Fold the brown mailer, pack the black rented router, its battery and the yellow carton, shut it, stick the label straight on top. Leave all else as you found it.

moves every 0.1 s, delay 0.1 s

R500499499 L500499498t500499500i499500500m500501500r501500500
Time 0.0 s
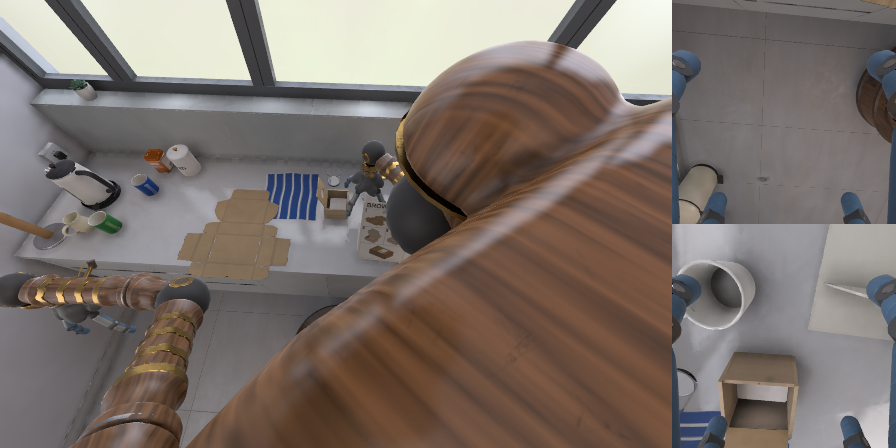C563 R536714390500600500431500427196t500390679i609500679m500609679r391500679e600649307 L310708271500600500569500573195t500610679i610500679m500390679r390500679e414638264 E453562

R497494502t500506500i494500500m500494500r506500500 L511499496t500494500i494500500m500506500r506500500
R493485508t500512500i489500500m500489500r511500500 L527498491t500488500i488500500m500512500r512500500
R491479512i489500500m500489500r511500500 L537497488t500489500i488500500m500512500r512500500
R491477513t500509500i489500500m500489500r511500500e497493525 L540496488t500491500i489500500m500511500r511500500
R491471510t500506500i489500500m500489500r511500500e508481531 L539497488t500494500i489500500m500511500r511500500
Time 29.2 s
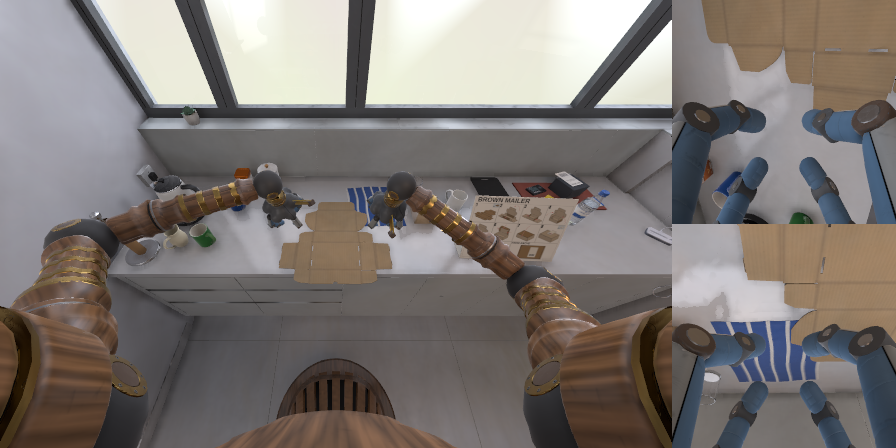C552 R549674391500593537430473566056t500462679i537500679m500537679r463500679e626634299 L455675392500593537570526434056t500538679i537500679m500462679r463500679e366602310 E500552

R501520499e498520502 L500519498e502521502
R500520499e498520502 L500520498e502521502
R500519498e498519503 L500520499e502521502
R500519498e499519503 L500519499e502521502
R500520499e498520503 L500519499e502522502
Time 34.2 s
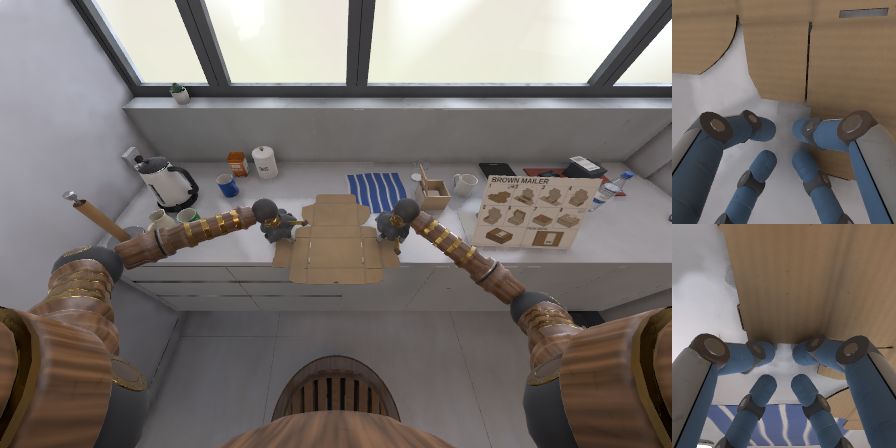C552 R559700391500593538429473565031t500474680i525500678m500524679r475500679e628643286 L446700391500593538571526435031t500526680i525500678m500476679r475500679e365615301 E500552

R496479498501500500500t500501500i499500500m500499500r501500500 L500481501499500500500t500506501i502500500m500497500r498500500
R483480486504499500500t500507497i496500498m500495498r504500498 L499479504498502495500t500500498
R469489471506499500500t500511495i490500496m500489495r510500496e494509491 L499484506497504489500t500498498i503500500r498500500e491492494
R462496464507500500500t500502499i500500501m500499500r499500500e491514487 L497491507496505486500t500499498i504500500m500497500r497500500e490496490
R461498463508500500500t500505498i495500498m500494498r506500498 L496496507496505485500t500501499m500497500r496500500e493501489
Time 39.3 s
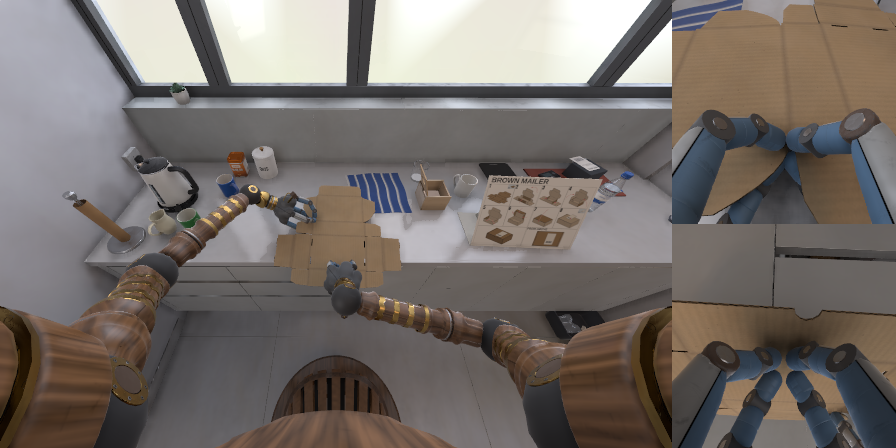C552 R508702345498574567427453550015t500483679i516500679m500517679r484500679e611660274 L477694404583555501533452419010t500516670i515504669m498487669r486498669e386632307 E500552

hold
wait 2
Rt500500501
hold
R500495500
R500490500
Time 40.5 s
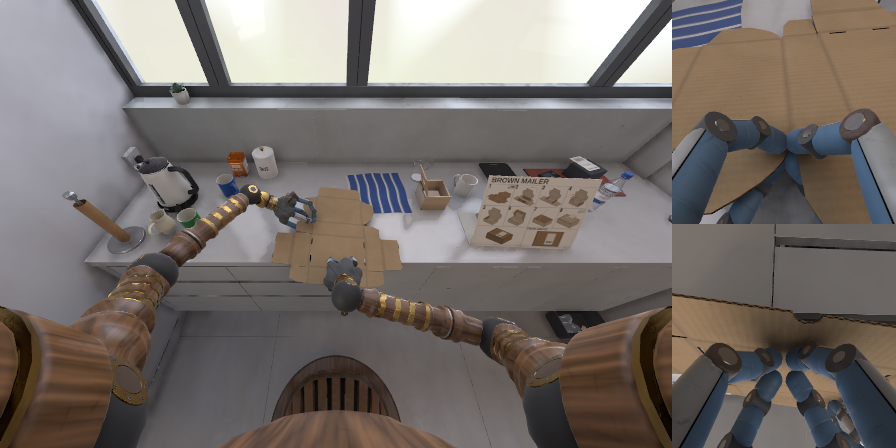C552 R508696348497573569427452548010t500486678i515500678m500515678r486500678e610660276 L477694404583555501533452419008t500516669i512503668m498488668r487499669e386632307 E500552

R500497523508500500500t500501499i498500499m500498499r502500499
R499499524508500500500i499500500m500499500
R499500523508499501500t500504500i498500501m500498501r502500501
R500506515506499501500t500502502
R501512506t500503501i497500501m500497501r502500501
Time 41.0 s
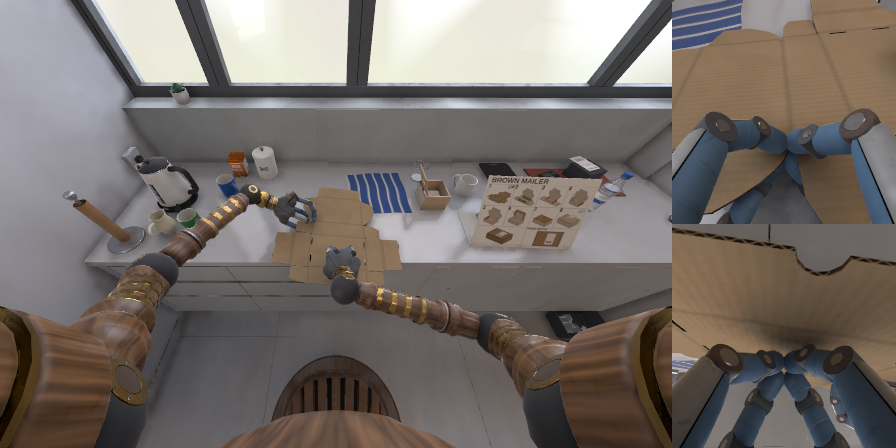C552 R507695361497563578427445541006t500488678i513500678m500513678r487500678e610659278 L477694404583555501533452419008t500516669i512503668m498488668r487499669e386632307 E500552

R501513501t500506500i495500500m500495500r505500500
R501512499i495499500m500494500r506500500
R500511499i494499499m500493499r506499499 Lt500498499
R500512500500500500500t500507496i489498494m500488494r511499494
R500511500t500516490i475498485m500473483r525498484
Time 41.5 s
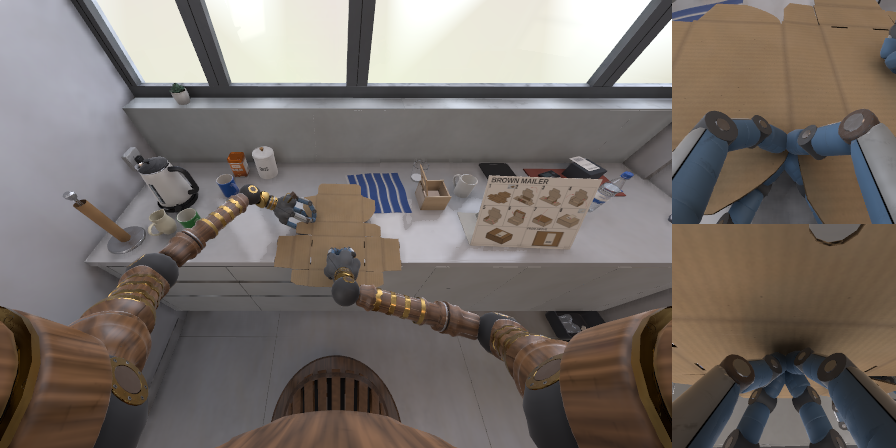C552 R507700362497561579427444540001t500493680i511503681m499513682r488502681e610659278 L477694405583555501533452419007t500515669i512504668m498488668r487498669e386632307 E500552

Rt500524484i464497474m501461472r537498473
R499508500t500526481i460496469m501457466r541497468
Rt500525482
R501500499500500500500m501458467r540497469 L501499499500500500500
hold
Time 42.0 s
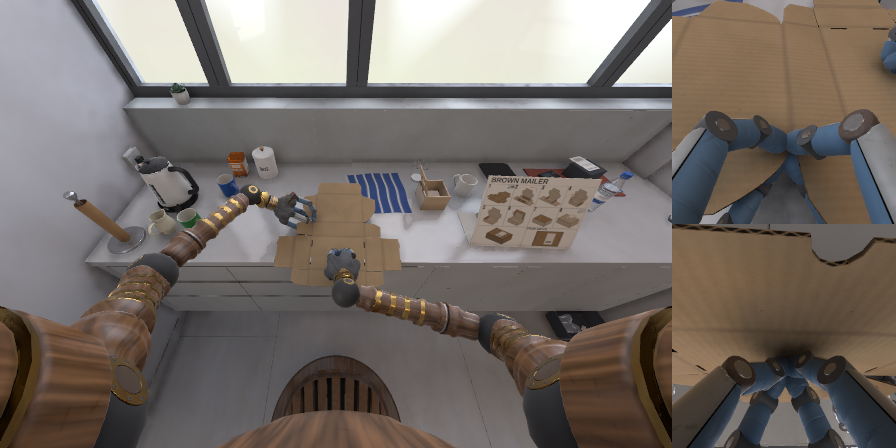C552 R508701362497561579427444540000t500496678i509505679m499512681r489503680e610659278 L477695405583555501533452419007t500515669i512504668m498488668r487498669e386633307 E500552

R500501500 L500499499m503509494r510502493
hold
Li491495494m503508494r509503493
Lt500499500i493495495m503507495r508503494
Lt500504503i500495500m503499500r501503499
Lt500510505i507495504m503492504r493503503
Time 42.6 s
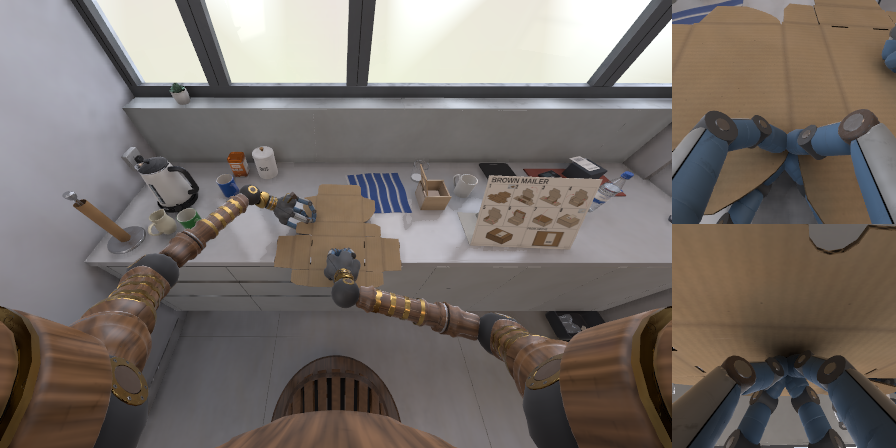C552 R508700362497561579427444540000t500495678i509504679m499512681r489503680e610659278 L477695404584555501533452419008t500515669i513504668m498488668r487499669e386633307 E500552

Lt500514507i515495508m503484507r485503507
R501503500 Lt500504502i504496503m503497501r496503501
R500507501499500500500 L502498498500500502500t500490494i489498493m501514491r514502491
R500508501 Lt500484491i480500487m500522487r522501486
L501498499499500501500t500486493i481500488m500520488r522501487
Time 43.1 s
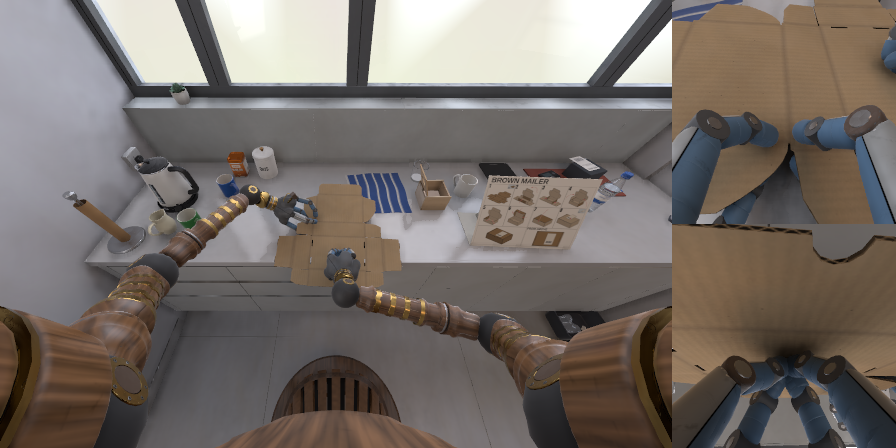C552 R508701362497561579427444540000t500496678i509505679m499512681r489503680e610659278 L477694405583556501533453418012t500516669i514503669m501484669r483498671e386632307 E500552

R500507501498500500500 Lt500493498i486497493m500516491
Lt500497500i489496495m501511494r511504494
R500507501499500500500 Lt500496498i486496493m500514492r514503492
L501498498t500494497i485496491m500516491r516503491
L501498497504502500500t500493497r517503491
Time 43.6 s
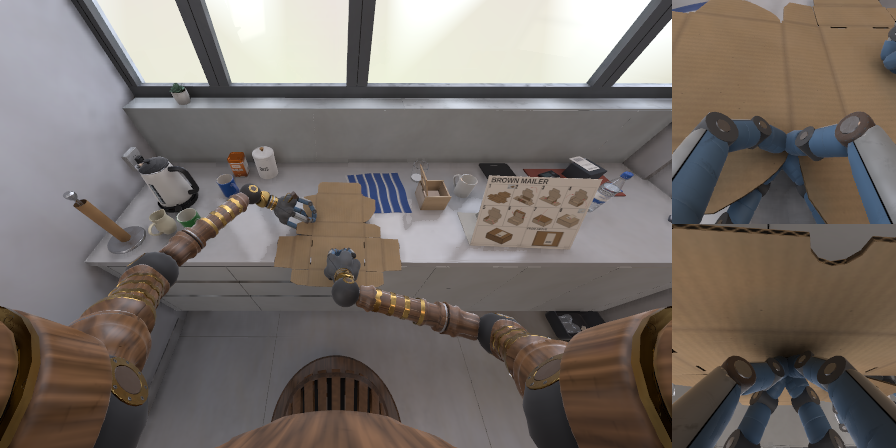C552 R508701362497561579428444540000t500496678i509505679m499512681r489503680e610659278 L477695405583556501533452419006t500513669i512504669m500487669r487497669e386632308 E500552

R500508501 L501499496510506499500i484496491m500517490r517503490
R500509501 L502499495514509499500t500492496i483497490m500518489r517503489
R499510501 L502499494515510499500i482497489m500519489r518503489
R499510501i462495470 L502499493515511499500t500492495i481498488m500519488r518503488
R500510501 L503500493515511499500t500491495i481499488m500520488r519502488e502504498
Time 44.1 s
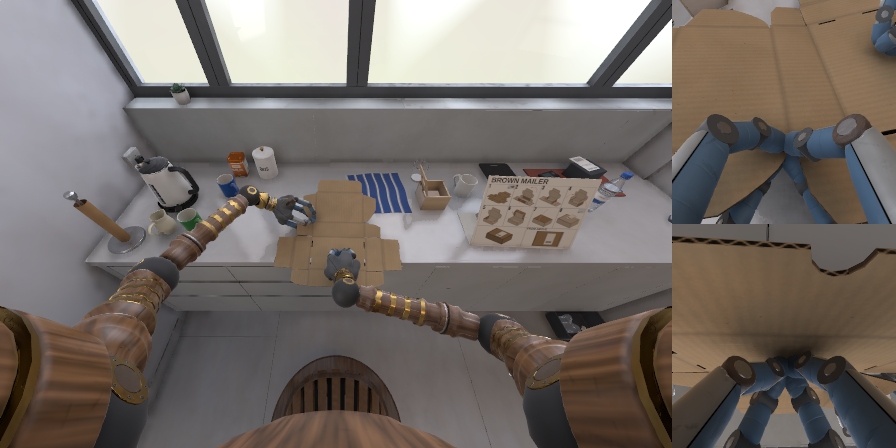C552 R508701362497561579428444540000t500496678i509505679m498512681r489503680e610659278 L477694404584554502521471407004t500511670i512502670m500488671r489498671e387635305 E500552

R500510501 L503500493516510499500e501504498
L503499493516511498500
L503497493516511499500i481500487m501519487
L504495491515510501500m502519487
L504493489515511502500r519501486
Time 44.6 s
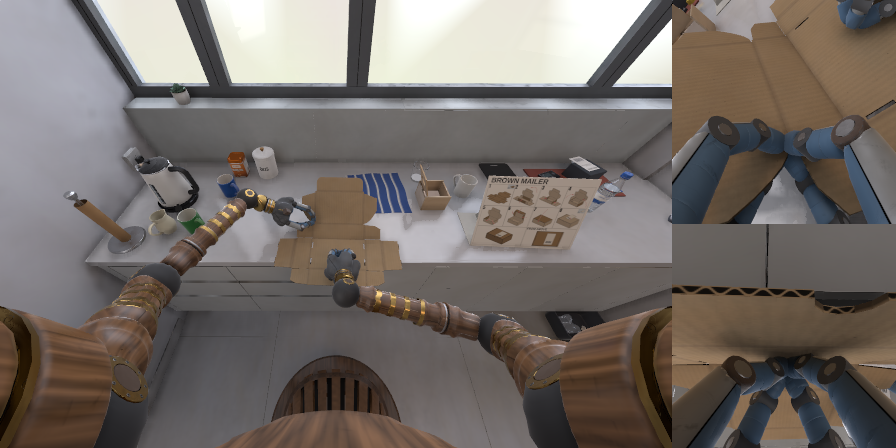C552 R508702362496561579428444540000t500496678i508505679m498512681r489503680e610659278 L476693401586551502502500400003t500511671i511501671m498488671r489499672e386638301 E500552

L504493488516511502500i482502487
L504493487516511502500e494501494
L504493486516511502500e494500495
L505494486515511502500e496501494
L505495485515511502500e497503494
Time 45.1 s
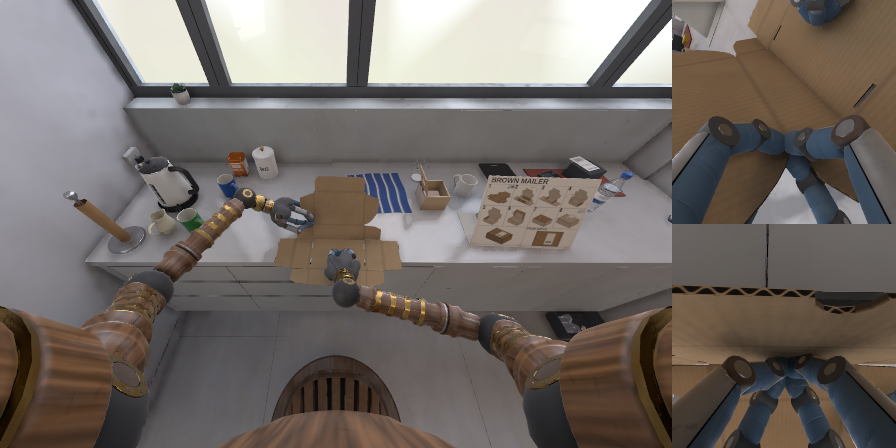C552 R508702362496561579428444540000t500495678i508505679m498512681r489503680e610659278 L476689396585553502484530406003t500511671i511501670m498489671r488500672e383639297 E500552

L505496485515512502500i482503488m504518487e496503493
L505497484515512502500e497503493
L505498484515511502500e497503492
L506499483515511503500i483498489
L506501483515512503500
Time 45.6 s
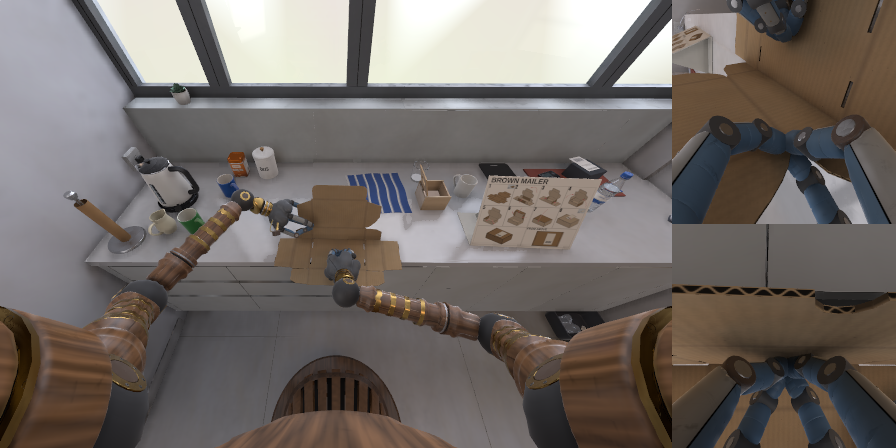C552 R508702362496561579428444540000t500496678i508505679m498512681r489503680e610659278 L476687390584555502466555423003t500512672i510502670m499490670r489500672e380641291 E500552

L506502483515512503500
L506503484515511503500
L507504484514511504500
L507506484514512506500m501517489e496499497
L507507484514512506500r519500487e495497498
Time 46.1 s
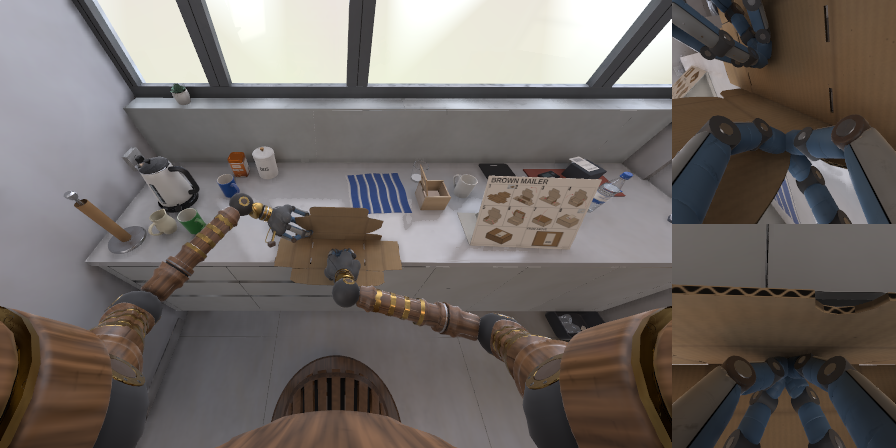C552 R508702363496561579428444540000t500495678i508505679m498512681r489503680e610659278 L476688382581559502449570450002t500512672i511503670m499490670r489500671e378643286 E500552

L507508485513512506500
L507509486513513506500
L508511487513513506500i482497488
L508512488513513506500
hold
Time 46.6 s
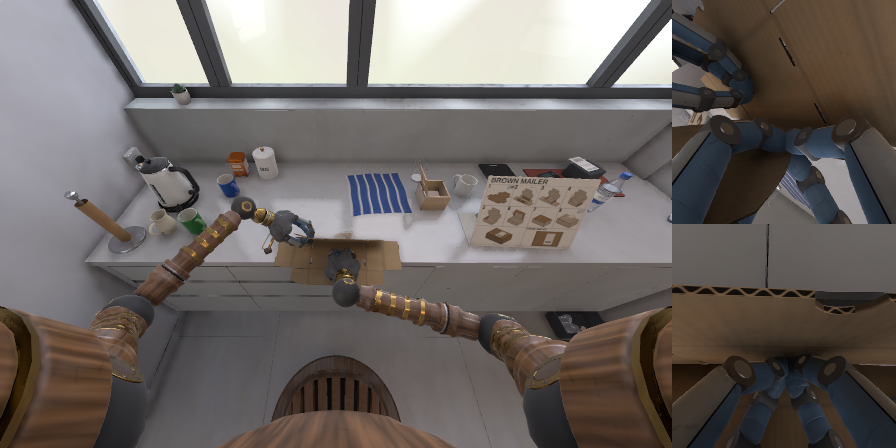C552 R508702363497561579428444540000t500495678i508505679m498512681r489503680e611659279 L476691376574567501434573483003t500512672i511503671m499490670r489500671e375642283 E500552

L507502501496497499500
L507497507488491496500
L506496510486489495500
L506496511486489495500e505499509
L506497510486489495500
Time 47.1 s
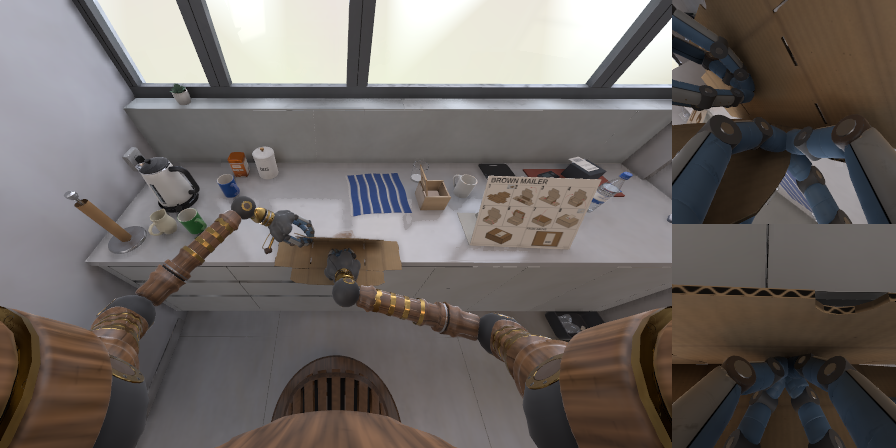C552 R508702363496561579428444540000t500496678i508505679m498512681r489503680e611659278 L476689378577564501440573468002t500512672i511503671m499491670r489501671e377643285 E500552

L506497511486489496500
L506498512486490496500
L506499512485490496500
L506500512485489497500
L506501512485489497500
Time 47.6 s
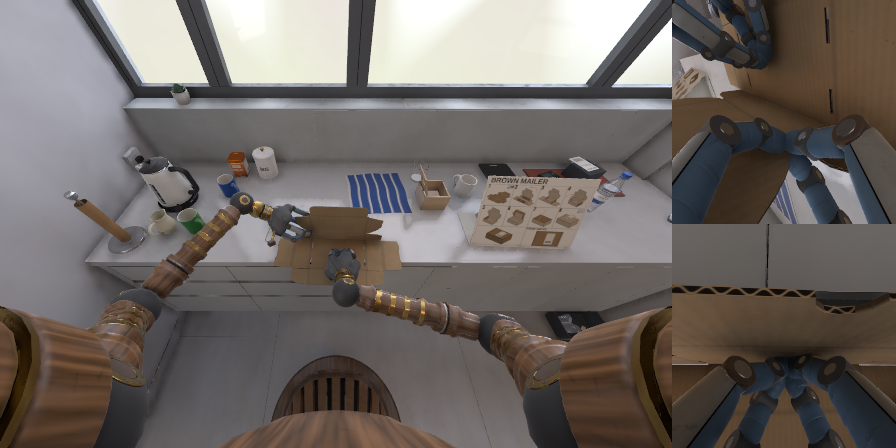C552 R508702363496561579428444540000t500496678i508505679m498512681r489503680e610659278 L476687385582557500455565438002t500512672i511503670m499490670r489501671e380642289 E500552

L506501512485490498500m501517488
L505502512485490499500e505495513
L505503512485489499500e504495513
L505504511484489499500e506496511
L504505511484490498500e508497511
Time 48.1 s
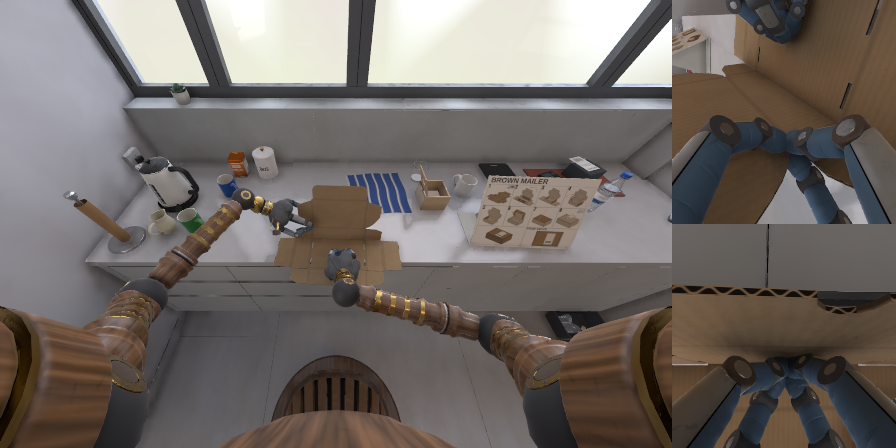C552 R508702363496561579428444540000t500496678i508505679m498512681r489503680e610659278 L477687392584555501472544415003t500512672i511503671m499490671r489500671e382639295 E500552

L504505508488492499500
L504503503
L504501500
hold
hold
L501499499500500500500
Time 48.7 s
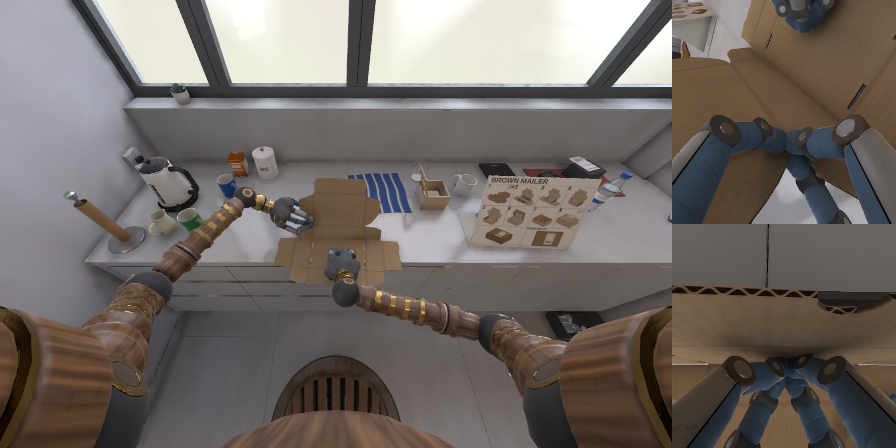C552 R508702363496561579428444540000t500496678i508505679m498512681r489503680e610659278 L477689396584554500480532408003t500512672i511503671m499490671r489500671e383639298 E500552

hold
L501500500
hold
L501499499500500500500
hold
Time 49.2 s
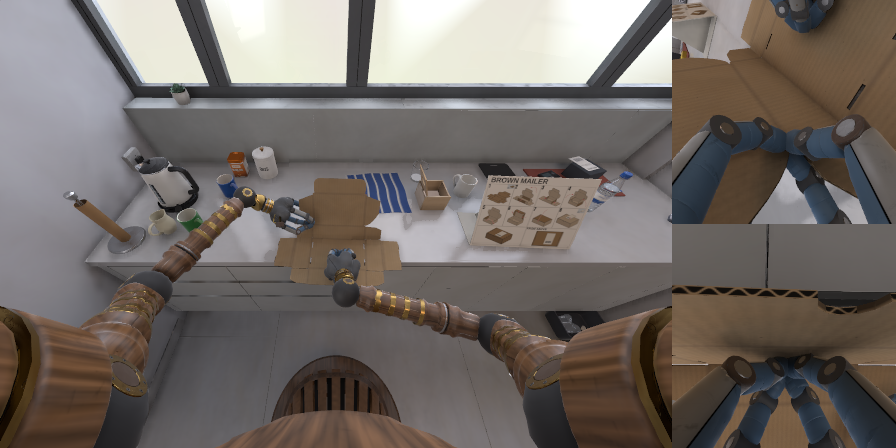C552 R508702363496561579428444540000t500496678i508505679m498512681r489503680e610659278 L476689395584554499479532408003t500512672i511503671m499490671r489500671e383638298 E500552

Rt500524482r539498469
Rt500523482i463496471m501459467 Li483496488m502517487r518500487
Lm501517487
Rm501458467 L502500500500499500500i482497487
Rt500524483 L504501500500498499500i483497488m501517488
Ri463495471m502458468r540497469 Lt500491494i484497489m501516489r517500488
Lt500494496i488498493m501511492r512500492
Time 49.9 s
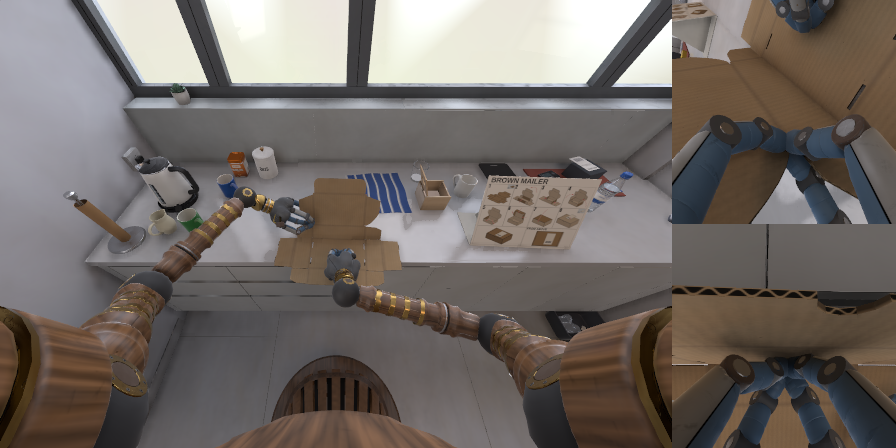C552 R508702363496561579428444540000t500495677i508505679m498512681r489503680e610659278 L477689395585553500480532407003t500512672i511503671m499490671r489500671e383639297 E500552

Lt500498499i496499498m500504498r504500498
Lt500501500i501500500m500499500r499500500
Lt500501500i501500500m500499500r498500500
Lt500507503i508499504m501492504r492500504
Rm502458467 Lt500509504i510498505m501489505r489500505
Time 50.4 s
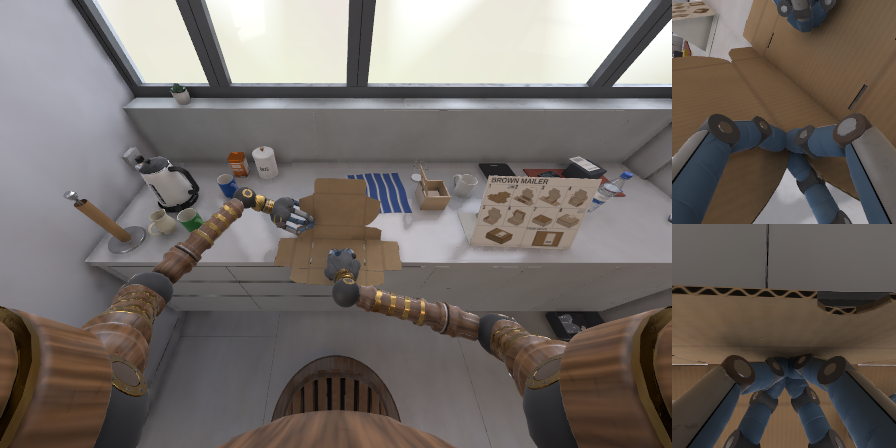C552 R508702363496561579428444540000t500495677i508505679m498512681r489503680e610659278 L477689396585553501480532407008t500514673i513503671m499487672r487500672e383639297 E500552

Lt500510504i511498505m501487505r488500505
Lt500507503i508499503r491500503
Lt500504501r495500501
Lm500499500r498500500
Lt500503500i504499500m500498500r497500500
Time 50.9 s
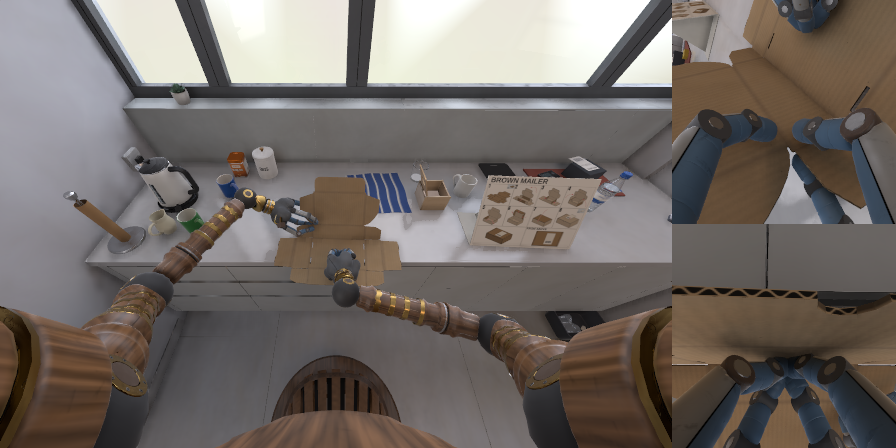C552 R508702363496561579428444540000t500496677i508505679m498512681r489503680e610659278 L477689395585553501481532407033t500526677i526501677m500474677r473500677e383639297 E500552

Lt500505501i506499501m500495501r495500501
Lt500506501i506499501m500494501r495500501
Lm500495501r496500501
Lt500505501i505499501m500495501r495500501
Lt500504501i505500501m500496501r495500501
Li504500501
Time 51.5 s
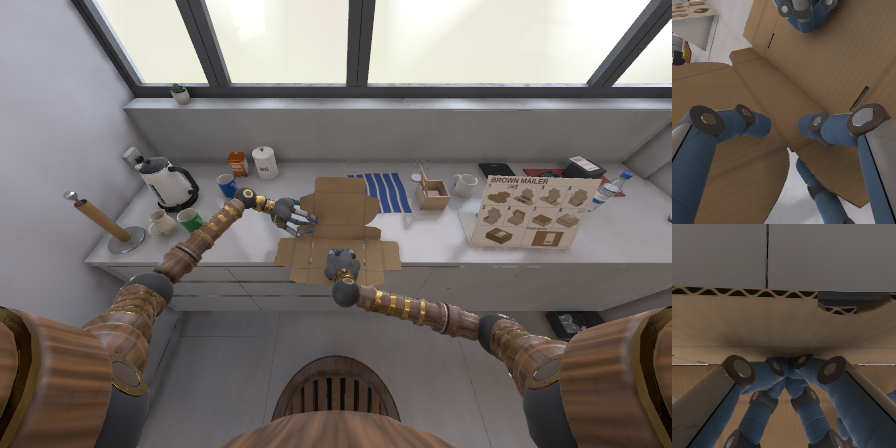C552 R508702363496561579428444540000t500495677i508505679m498512681r489503680e610659278 L477689395585553501481532407047t500533679i533500678m500467678r467500679e383639297 E500552

Lm500498500r498500500
L497499499t500501500m500498500r499500500
L485499499i501500500
L472499499t500501500r499500500
L467499499i501500500e489495495
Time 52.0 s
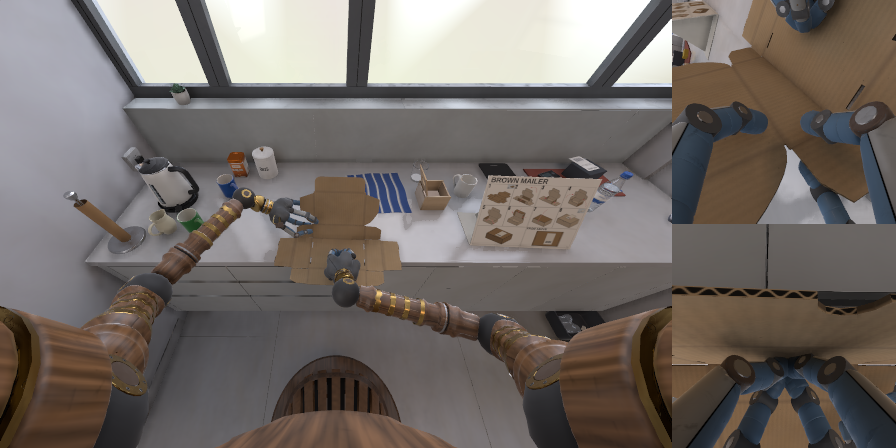C552 R507702363496561579428444540000t500496677i508505679m498512681r489503680e610659278 L473689395585553501481532407052t500536679i536500679m500464679r464500679e381639295 E500552

L466500500t500501500i501500500m500499500r499500500e489493497
L467499500t500501500i501500500r499500500
R499506500 L468499498501501501500t500502500i502500500m500498500r498500500
R499499500 L469497492505503503500i502500500
R500491501 L473495486508505504500t500503500i503500500m500497500r497500500
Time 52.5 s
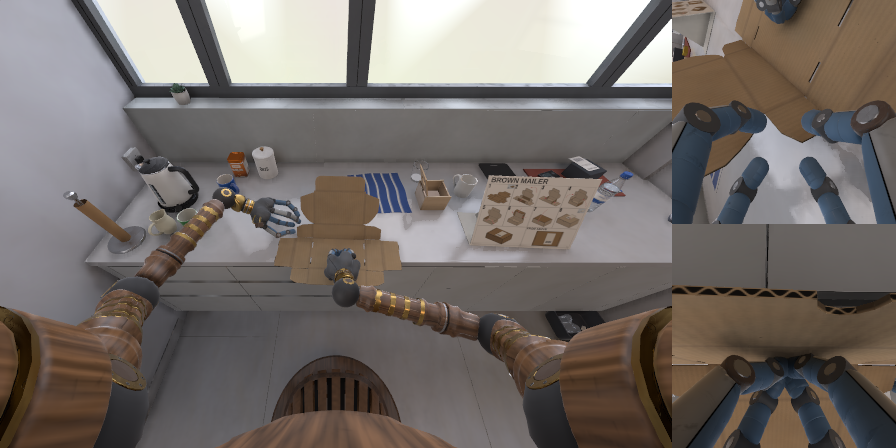C552 R508702363496561579428444540000t500495678i508505679m498512681r489502680e610659278 L454688395584554501480534408056t500538679i537500679m500463679r462500679e375637291 E500552

R500484502497499501500t500525482i462496470 L483493480512506506500t500502500e483498480
R501482503493498502500 L494491476515508507500t500503500i503500500m500497500r497500500e484499477
R503488507489497504500 L499490474515509507500e487501477
R504494511486496505500 L501492474515508507500t500502500i503500500m500497500r498500500e490502477
R503496512485496506500 L502493475515508507500r498500500
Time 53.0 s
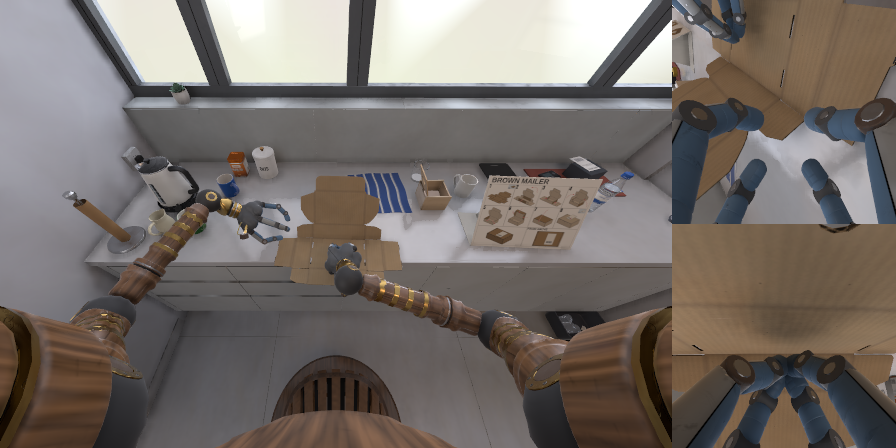C552 R508696365491571570428447545000t500495678i509504679m499512681r490502680e611657281 L447685383578563506463552423063t500541679i541500679m500459679r459500679e367638276 E500552

R502496512485496506500 L503493474515509507500t500502500i503500500m500497500r497500500
R502497512485496506500t500522484i466497474m501463472r536498473 L505493471515509507500r498500500
R503497512485495506500t500516489i474497482m500471480r527499481 L509493468515508506500t500503500i503500500m500498500r497500500
R503496511485495506500t500510493i483498489m500479487r519499488 L517495463515508505500m500498500e497508467
R504496512485496505500t500504497i492498495m499489493r509500494 L524497459515508505500t500503500i502500500m500498500r497500500e499509466
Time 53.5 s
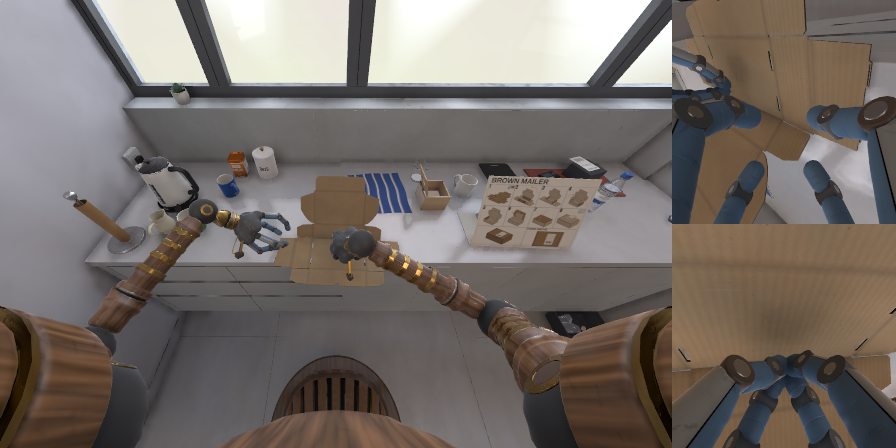C552 R508695371478586546430454554000t500494678i509504679m499512681r489502680e612653288 L450682367570569515446566448069t500544679i544500679m500456679r456500679e364642257 E500552

R503497512484496505500t500502498i495499497m499492495r506500496 L530499457514507504500i502500500m500498500e503511465
R503498512484495506500t500502498m499493495 L533499456513507503500t500503500i503500500m500497500r497500500
R503498512485495506500r506500497 L534499456512507503500
R503498511487496506500i494500497m500492496 L534500457512506503500t500502500i503500500m500497500r498500500e494495474
R502498506492498503500 L534502458512506503500t500502500r498500500e479479486
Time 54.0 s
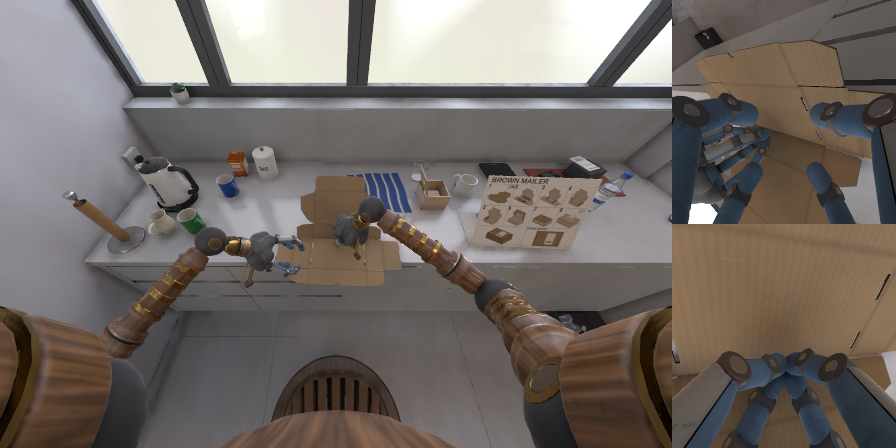C552 R509694377467593517429464560002t500491678i511503680m498513680r487501680e610646300 L467681345568569525436572474076t500548679i548500679m500452679r452500679e364645238 E500552

L534505461512505502500e474472498
Ri495500497m500493496 L535513469510504500500e481479508
Rt500503498 L535521478508502498500e493491513
L534528488506500497500e503503514
L533532494504499496500e513514509
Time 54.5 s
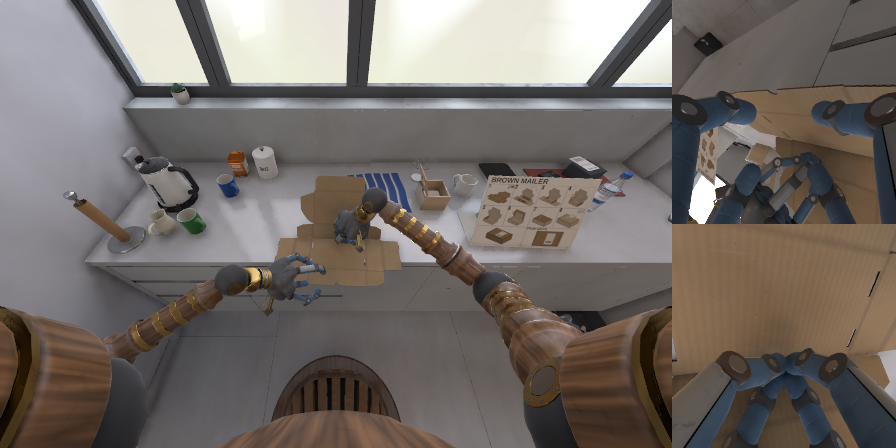C552 R509693378465593512429465561002t500491678i511503680m498513680r487501680e610645301 L486688329569564534434574493079t500549679i549500679m500451679r451500679e358638240 E500552

Rm501493496 L532533496504499496500e517518508
L528530496504498496500e517518506
L516518497e511512503
L504507499e504504502
Rm500493496r506500496 Le501500503
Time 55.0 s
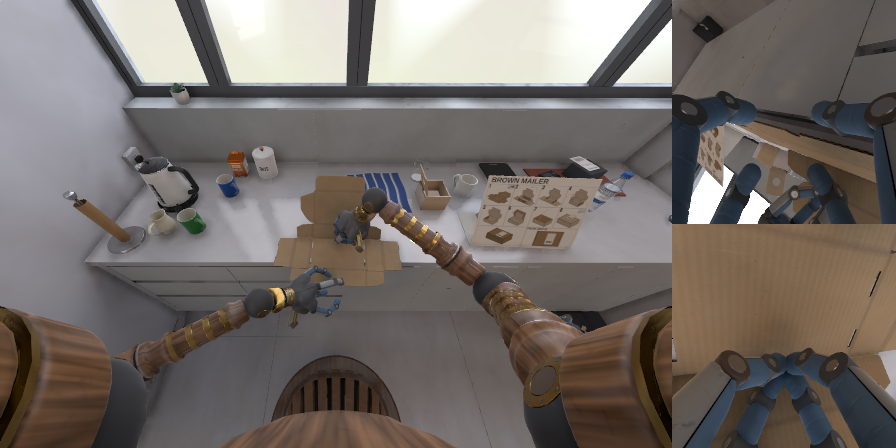C552 R509693378465593512429465561002t500491678i511503680m499513680r487501680e610645301 L499701327572558539439579496079t500549679i549500679m500451679r451500679e364645241 E500552

hold
hold
Rr506500497 L501500500
R501499500 L500500500
L499501500
Rm500494496r506500497
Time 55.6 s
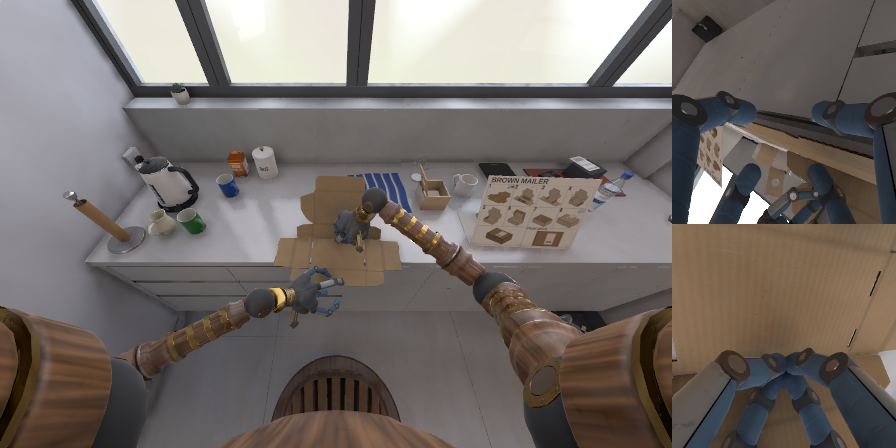C552 R509694378465593512429465561002t500491678i511503680m498513680r487501680e610645301 L499702327571558539438579496079t500549679i549500679m500451679r451500679e364645241 E500552

Ri495499497
hold
Rt500502498m500494497
R503504498500501501500
R506512496500503501500
R507516495500503500500
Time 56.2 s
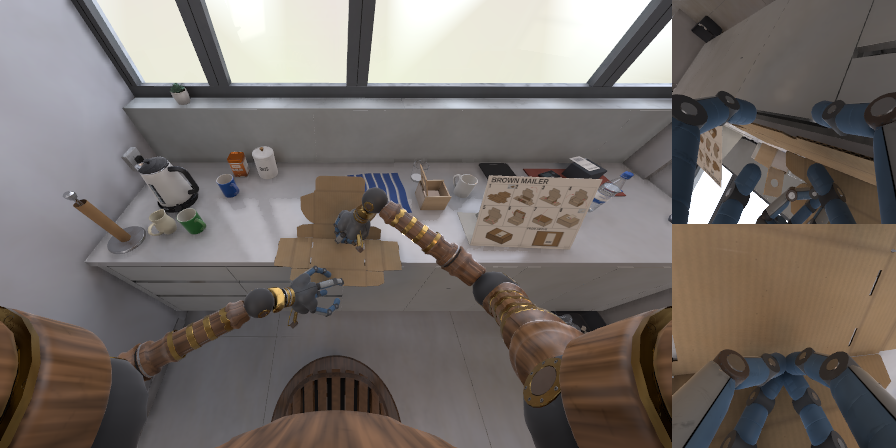C552 R510696378465593513431465563002t500491678i511502679m498512679r487501680e610647298 L499702328571558539438579496079t500549679i549500679m500451679r451500679e364645241 E500552

R506515496500502500500
R504513498500502500500t500499500i499500500m500498499r502500499 L501499505500501500500
R502512498 L502500513500502500500
R501512499m500498500r502500500 L502500518500503500500
R500516499t500499501i497499499m500497499 L502499520500503500500t500499500i499500500m500501500r501500500e499494530
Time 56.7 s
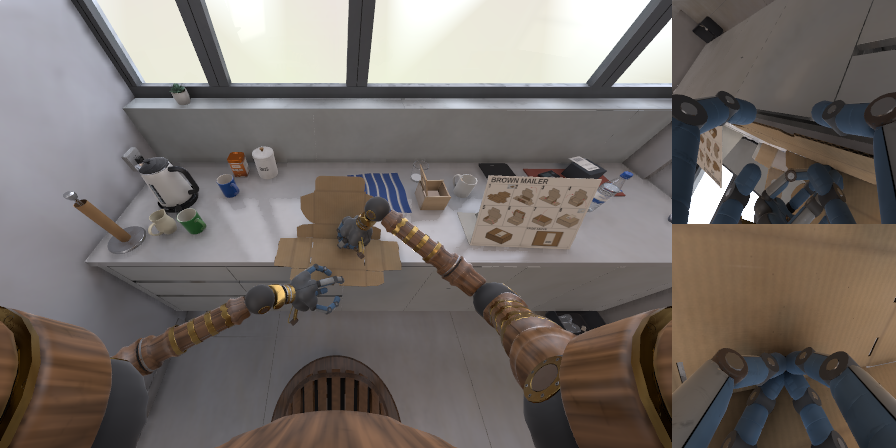C552 R512702378465592514432464564003t500492676i512503680m499514680r489503678e610650295 L499702333572558537438579498079t500549679i549500679m500451679r451500679e363643250 E500552

R499517498m500495499r501498501 L501494515499501500500
Rt500496503i498498499m499493498r499497502 L500485505498499501500
Rt500502497i484497490m499481488r511496493 L500481501496497501500t500498499i498500499m500502499r503500499
R497516499t500511491i470497479m499467477r524496483 L500482503493496502500t500492498i489500497m500510497r511500497
Rt500518486i461496470m499459467r533496474 L500483506492495502500t500485495i480500493m500520493r520500493
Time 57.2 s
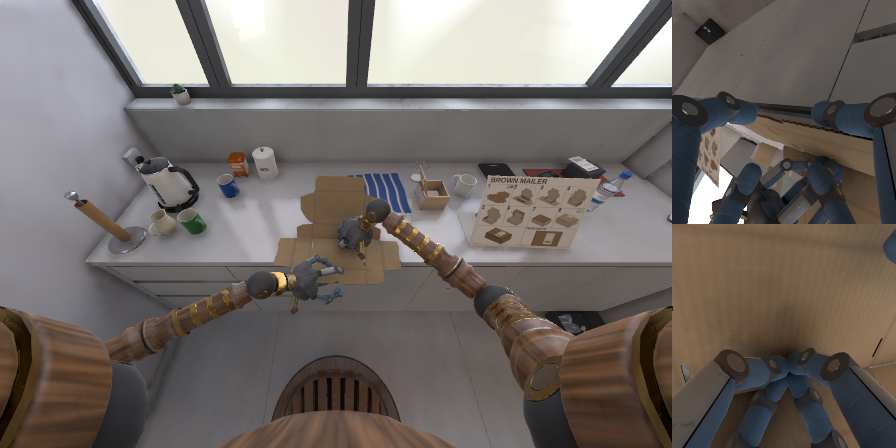C552 R512702378465592515433464564001t500494675i511504679m500514681r490504677e610651295 L499697337571561535438578492078t500550679i548500679m500452679r452500679e364643255 E500552

Rm500460469 L499483507492495502500t500476491i470500488m500530488r530500487
Rt500518488i464497473 L499484509492495503500t500481493i479500491m500522491r522500491
L500486512493495503500t500482492i483500492m500517492r517500492
Rr533496476 L501487517493495503500t500492496i499500500m500501500r501500500e513508515
Ri464496473m500460470 L500488521494495503500t500490495i497500499m500503499r502500499e513507519
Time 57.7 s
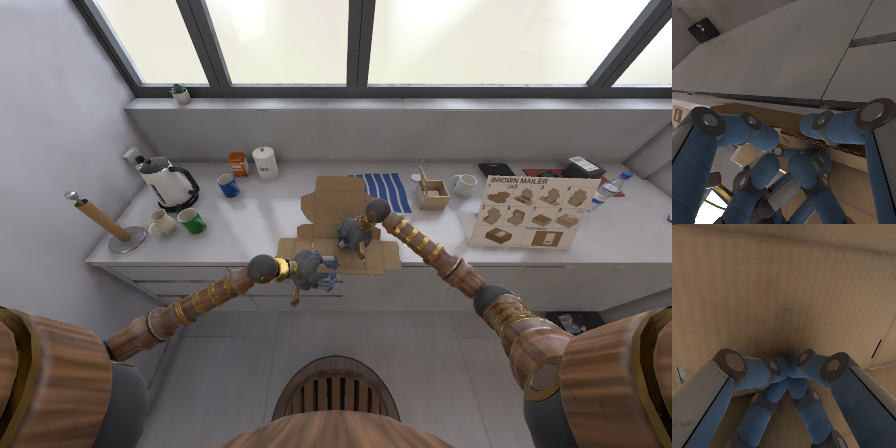C552 R512703378464592514433464564000t500495674i509504678m500513680r491504676e610651295 L499689342566568532436573475029t500532674i517500667m500483667r483500667e368646261 E500552

L499491519496496502500t500497498i505500503m500495503r495500503e509503517
L498496514t500493496i498500499m500502499r502500499e504500511
L498499510t500490497i496500500m500504500r505500500e501499507
L497500509t500486496i489500496m500511496r511500496e501499505
L498501509500499501500t500492499i495500500m500504500r504500500
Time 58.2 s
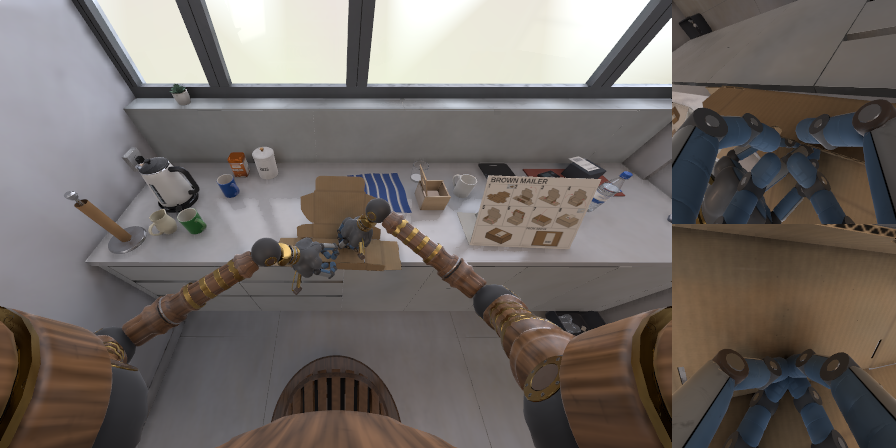C552 R512702378464592514433464564000t500495674i509504678m500513680r491504676e610651295 L498687350563571531436570468023t500526671i516500667m500484667r484500667e371646267 E500552

L499502508499496503500t500489497i491500497m500509497r509500497
L499502508498493504500t500494499i497500500m500504500r503500500
L499503508498491505500t500491497i491500496m500510496r510500496
L499504508498490506500t500496499i495499499m500505499r505499499
L499504508498490506500t500492497i490499495m500511494r511499495
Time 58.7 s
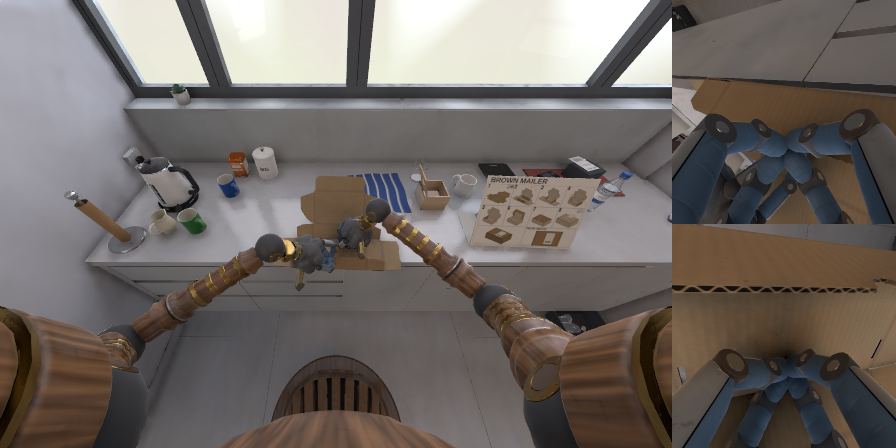C552 R512702378464592514433464564000t500495674i509504678m500513680r491504676e610651295 L497688354555576534436565459006t500515670i510502667m500490668r490502667e377651269 E500552

L499504507497490506500t500496499i494498498m500507497r506498498
L499505507496490506500t500491496i487499493m500515492r514499492
L499506507496491505500t500491495i486499492m500516491
L499507506496491505500t500490495i485499491r514499491
L498508505496490505500t500512508i515499510m500487509r485499510
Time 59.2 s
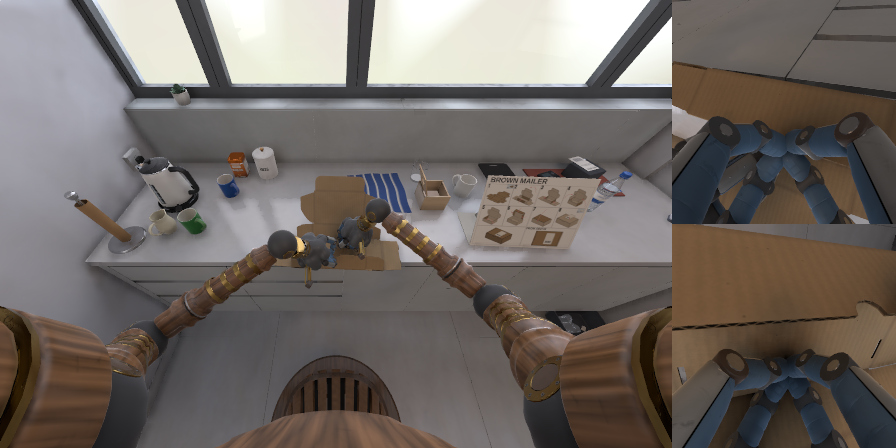C552 R512702378464592514433464564000t500495674i509504678m500513680r491504676e610651295 L496690357541583537439555443004t500513671i509501669m500490670r492501668e385655274 E500552

L499508505496490505500t500506508i509499510m500492509r491499510
L499508505496490505500t500500507i503499509m499498508r496500510
L499506505495490505500t500494502i498499503m499503503r498501506
L499505503497493504500t500489494i485500492m500516492r508502496
R500500500500500500500 L500500499502503499500t500479487i470500480m500531480r522502485
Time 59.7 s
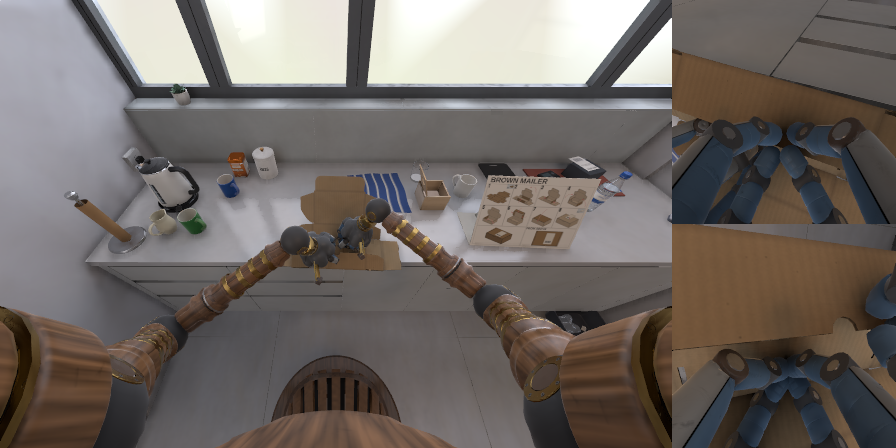C552 R512703378464592514433464564000t500495674i509504678m500513680r491504676e610651295 L495693360526589536447545428010t500514679i513500678m501485679r492498675e394659278 E500552

Lt500475483i465500474m499538472r529502478
Ri463497472 Lt500478486i470500478
Rt500519487 Lt500481488i474501481m500532477r524501483
hold
Lt500481487i473500480m500532476r525501482
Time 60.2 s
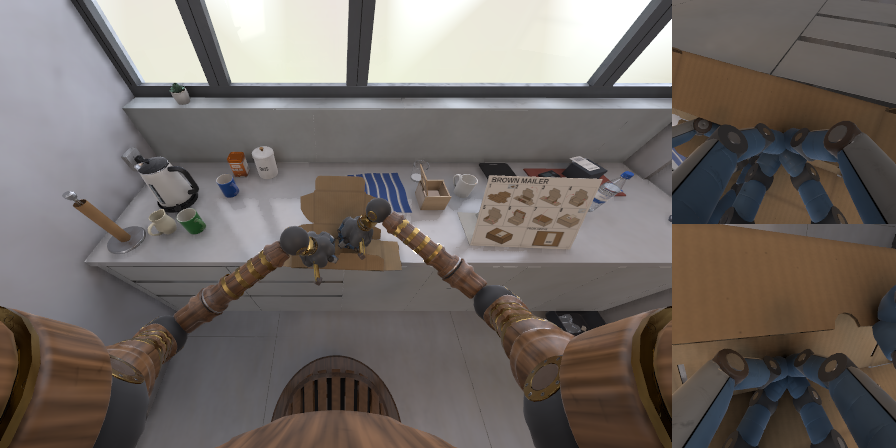C552 R512702377464592514433463564000t500494675i509503679m500512680r491503677e610651294 L495692358530588537445548432004t500511676i508500675m501488678r494499674e392658275 E500552

Lt500503502i505500504m499500501r493501505
R499504498 L500502500499499500500t500500502i502500504m499503501r496501505
R497510497499500499500 L500504500498497501500t500499502i501500503r497501504
R496514496499500498500 L500505499498497501500t500496500i497500501m500507499r499501503
R496515496m500460469 L499505495500501500500t500494500i495500500m500509498r501501503
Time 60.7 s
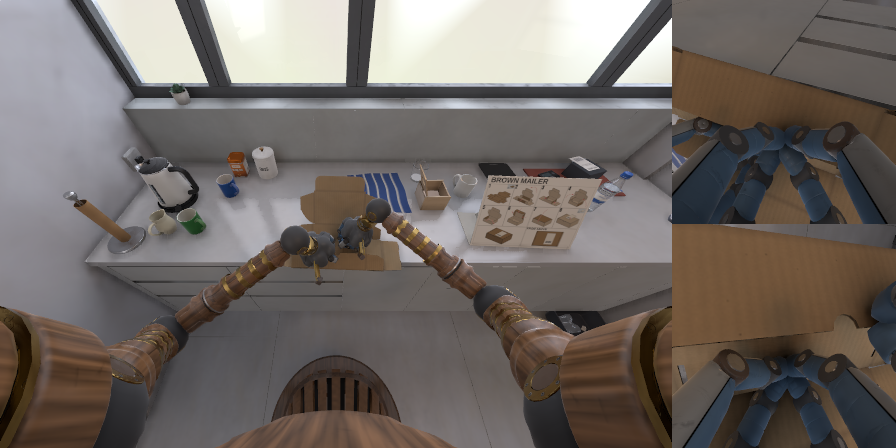C552 R512702378464592515433464564000t500495675i509504678m500513680r491504677e610651294 L495692359528589537447546429009t500513680i511499679m500485681r493499677e393659276 E500552

L497504491502504499500t500493499m500505498
L496504488502506498500t500490494i488501492m501519489r508502494
L496504486502506498500t500481487i475501481m502535477r521502483
L496504485502506498500t500474479i464502469m503549463r533503471
L496505485501506498500t500476482i465503472m504551463r532504474
